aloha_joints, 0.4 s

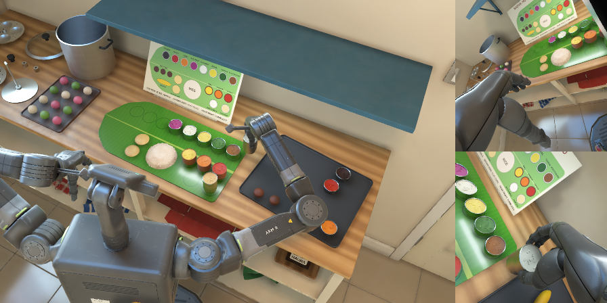R joints 98 61 -73 97 75 -71 26, 583 -313 145, 1 0 -100, 98 18 1, 47, tips 15 16 124, 24 77 125, 6 78 125, -10 42 56, -22 42 51. L joints 153 49 -65 136 126 -107 94, 225 157 324, 0 0 -100, -100 0 0, 96, tips 15 12 123, 21 -106 124, 4 -106 125, -13 -107 122, -28 -104 102. Torso joints 185. Base. Camera -357 -304 1307, 60 5 -80, 11 -99 3
[2.676, 0.860, -1.137, 2.366, 2.203, -1.861, 1.647, 1.00, 0.015, 0.012, 0.123, 0.021, -0.106, 0.124, 0.004, -0.106, 0.125, -0.013, -0.107, 0.122, -0.028, -0.104, 0.102, 1.711, 1.062, -1.280, 1.687, 1.309, -1.248, 0.449, 0.49, 0.015, 0.016, 0.124, 0.024, 0.077, 0.125, 0.006, 0.078, 0.125, -0.010, 0.042, 0.056, -0.022, 0.042, 0.051, 0.185, 0.000, 0.000, 0.000]

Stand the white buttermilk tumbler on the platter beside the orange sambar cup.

[2.675, 0.860, -1.137, 2.368, 2.203, -1.860, 1.647, 1.00, 0.015, 0.012, 0.123, 0.021, -0.106, 0.124, 0.004, -0.106, 0.125, -0.013, -0.107, 0.122, -0.028, -0.104, 0.102, 1.782, 1.001, -1.301, 1.929, 1.296, -1.348, 0.692, 0.33, 0.017, 0.034, 0.121, 0.022, 0.069, 0.124, 0.006, 0.068, 0.123, -0.010, 0.043, 0.056, -0.022, 0.042, 0.051, 0.185, 0.000, 0.000, 0.000]
